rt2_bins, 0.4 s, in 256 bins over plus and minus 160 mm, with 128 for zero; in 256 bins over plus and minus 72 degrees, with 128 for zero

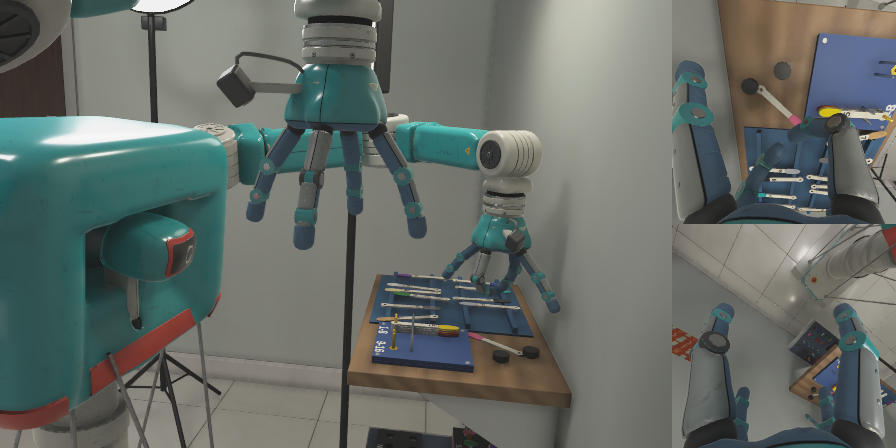R 405 -141 257, 0 0 -100, 0 100 0, 126, tips 0 -73 123, 72 0 123, 0 72 123, -72 0 123. L 544 259 74, 0 0 -100, -54 -84 0, 9, tips 0 14 108, 94 0 110, 0 -8 106, -94 0 110. Base. Camera 546 -604 355, -28 94 -21, 96 29 3

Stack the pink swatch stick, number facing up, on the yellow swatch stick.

0 128 128 128 128 128 128 0 128 128 128 128 128 128 128 128 128 128 128 128 129 128 125 128 128 128 214 128 128 129 128 128 128 128 126 129 128 128 128 128 128 128
